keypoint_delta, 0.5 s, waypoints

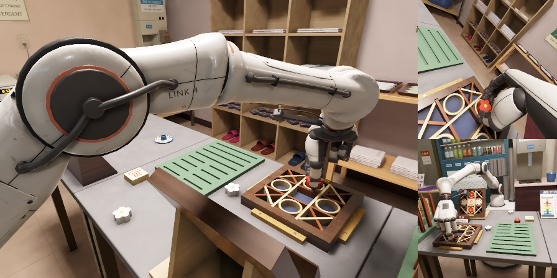R 276 363 564, 2 100 0, 38 -1 92, 30, tips 22 39 176, 34 89 178, 9 93 178, -14 60 80, -31 60 72. Base. Camera 416, -1 40 92, 100 2 0

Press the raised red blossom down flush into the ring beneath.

R500480500499500496502500505t499501500i500499500m500499500r500497514l501495512 B500500500
